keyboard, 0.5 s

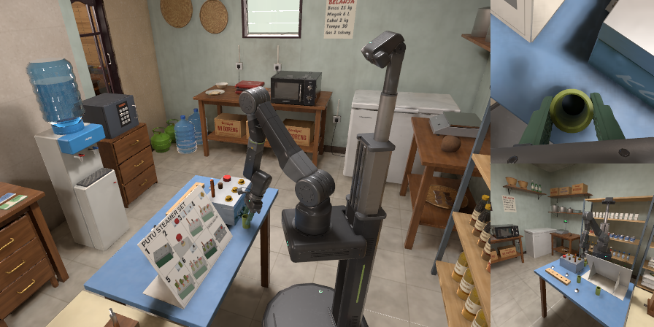R -30 955 1215, -37 92 -13, -32 0 95, 39. Base. Camera 998, -2 47 88, 100 4 0

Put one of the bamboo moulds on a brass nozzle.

> r28 w1 e1 x39
